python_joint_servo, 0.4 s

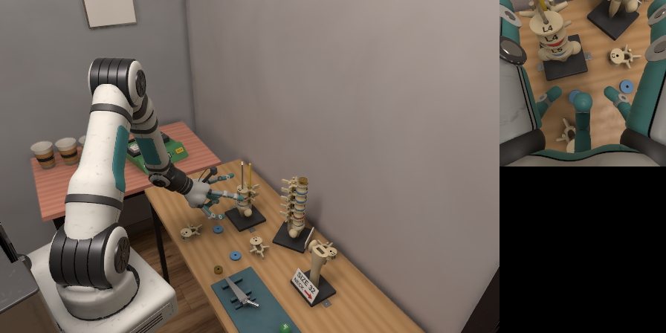R joints -41 43 116 -89 43 -66, 560 207 134, 63 -35 -69, -78 -25 -58, 102, tips 0 -113 134, 103 -33 136, 25 35 146, 12 -17 93, -41 -14 146. Torso joints 733. Base. Camera -75 -541 963, 60 57 -56, 70 -72 1
arm.servo_j([-0.710, 0.748, 2.027, -1.548, 0.743, -1.152])
arm.gripper.move(0.102)
arm.move_thumb(0.000, -0.113, 0.134)
arm.move_index(0.103, -0.033, 0.136)
arm.move_middle(0.025, 0.035, 0.146)
arm.move_ring(0.012, -0.017, 0.093)
arm.move_little(-0.041, -0.014, 0.146)
torso.move(0.733)
base.move(0.000, 0.000, 0.000)

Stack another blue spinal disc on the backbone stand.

arm.servo_j([-0.637, 0.779, 2.251, -1.958, 0.777, -0.771])
arm.move_index(0.102, -0.033, 0.136)
arm.move_middle(0.026, 0.035, 0.146)
